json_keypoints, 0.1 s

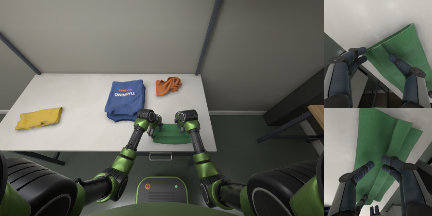R 483 -129 848, -13 -6 -99, -89 -43 14, 16, tips 0 -17 146, 12 16 146, -12 16 147. L 452 42 842, -26 1 -97, 70 -68 -19, 50, tips 0 34 145, 12 -33 146, -12 -33 147. Base. Head 0 57. Camera 103 0 1705, 54 0 -84, 0 -100 0
{"right": {"points": [497.8, -121.3, 966.5, 498.6, -121.4, 845.1, 466.8, -136.7, 850.2], "thumb": [0.0, -17.1, 145.5], "index": [11.5, 15.7, 146.2], "middle": [-11.5, 15.6, 146.7]}, "left": {"points": [482.4, 41.6, 957.7, 476.4, 18.3, 835.0, 427.1, 66.2, 848.3], "thumb": [0.0, 34.0, 145.5], "index": [11.5, -33.3, 146.5], "middle": [-11.5, -33.0, 146.9]}, "base": [0.0, 0.0, 0.000], "head": [0.001, 1.000]}

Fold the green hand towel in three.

{"right": {"points": [497.5, -121.6, 952.8, 498.5, -121.5, 831.5, 466.7, -136.8, 836.5], "thumb": [0.0, -16.9, 146.0], "index": [11.5, 16.1, 146.3], "middle": [-11.5, 15.9, 146.1]}, "left": {"points": [482.5, 41.4, 957.6, 476.4, 18.2, 835.0, 427.2, 65.9, 848.2], "thumb": [0.0, 33.7, 145.4], "index": [11.5, -34.2, 146.7], "middle": [-11.5, -32.9, 147.0]}}
